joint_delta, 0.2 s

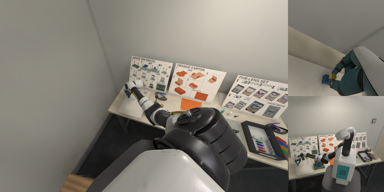R joints 30 14 56 29 -50 -30, 598 -337 46, 7 -2 -100, 96 26 6, 2, tips 15 35 124, 16 58 126, 7 45 63, -10 42 56, -22 41 51. Torso joints 454. Base. Head -41 51. Camera 50 -55 762, 47 -41 -78, -66 -75 0

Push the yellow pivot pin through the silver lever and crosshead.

R507501500498481506498t503517494i503483493m500500500r500502499l500500500
